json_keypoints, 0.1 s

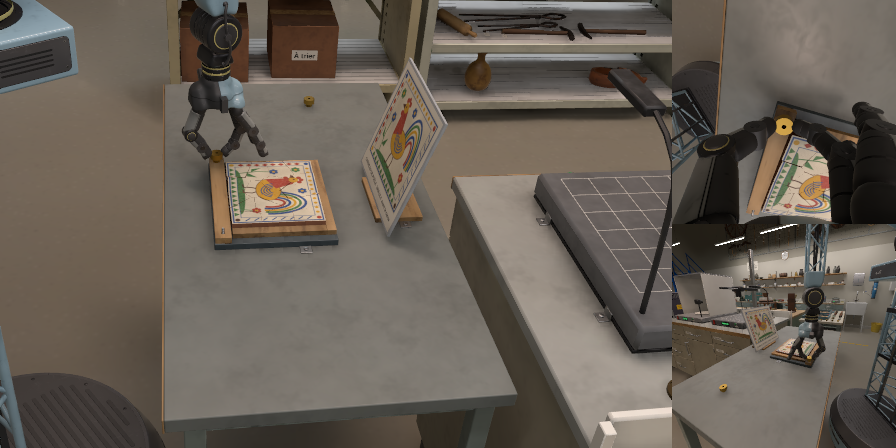R 558 70 62, -1 0 -100, 95 -32 -1, 20, tips 0 -22 175, 30 98 176, 0 21 178, -30 98 176. Base. Camera -353 -1253 1013, 57 58 -58, 75 -66 7
{"arm": {"points": [558.7, 69.1, 181.7, 538.9, 75.8, 61.9, 576.8, 63.2, 61.6], "thumb": [0.0, -22.4, 174.9], "index": [30.3, 97.7, 175.7], "middle": [0.0, 20.8, 177.6], "ring": [-30.3, 97.9, 175.6]}, "base": [0.0, 0.0, 0.000]}

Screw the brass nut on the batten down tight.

{"arm": {"points": [557.5, 68.8, 189.0, 545.2, 71.7, 69.1, 568.8, 67.0, 69.0], "thumb": [0.0, -19.7, 173.9], "middle": [0.0, 14.8, 175.6], "ring": [-30.3, 97.8, 175.6]}, "base": [-0.1, 0.0, 0.000]}
